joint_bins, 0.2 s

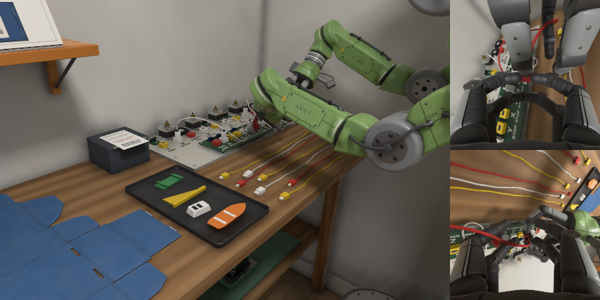R joints -1 -27 73 70 81 -125 -50, 483 -41 116, 17 60 -78, -35 78 52, 38, tips 19 -31 146, 18 23 147, -18 21 146, -18 -18 147. L joints -5 -34 64 73 71 -83 21, 516 -13 86, 43 -72 -54, -86 -15 -48, 11, tips 19 14 130, 18 -12 130, -18 -6 131, -18 6 131. Torso joints 646. Base. Camera -28 831 416, 60 -69 -41, -75 -66 1

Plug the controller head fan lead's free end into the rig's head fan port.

126 128 125 129 125 132 126 76 128 128 128 128 128 128 128 128 128 128 128 128 128 128 128 128 128 128 128 0 128 128 128 128 128 128 128 128 128 128 128 128 128 128 128 128
